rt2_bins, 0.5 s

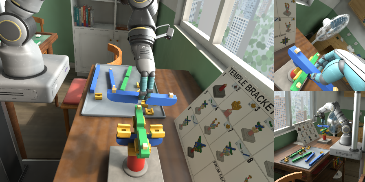R 464 -287 252, -1 2 -100, 1 -100 -2, 12, tips 13 27 104, 19 52 105, 5 51 105. Base. Camera 398 -684 493, 11 85 -51, 99 -7 10

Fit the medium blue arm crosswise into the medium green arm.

0 129 105 103 128 128 128 255 128 128 128 128 128 128 128 128 128 128 128 128
